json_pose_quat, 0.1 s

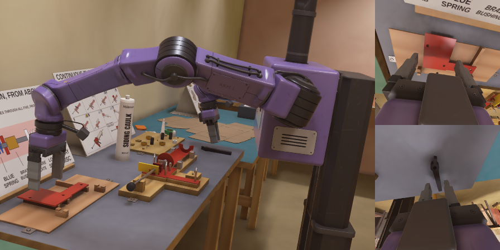R 251 -504 48, -31 5 -95, -17 -99 0, 33. L 651 246 63, 0 0 -100, -19 -98 0, 94. Base. Camera 228 1367 492, 7 -98 -21, -99 -10 12
{"right": {"position": [0.251, -0.504, 0.048], "rotation": [0.012, -0.984, 0.082, 0.158], "gripper": 0.033}, "left": {"position": [0.651, 0.246, 0.063], "rotation": [0.001, -0.996, 0.094, -0.001], "gripper": 0.094}, "base": [0.000, 0.000, 0.000]}

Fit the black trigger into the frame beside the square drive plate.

{"right": {"position": [0.251, -0.504, 0.027], "rotation": [0.013, -0.984, 0.087, 0.158]}}
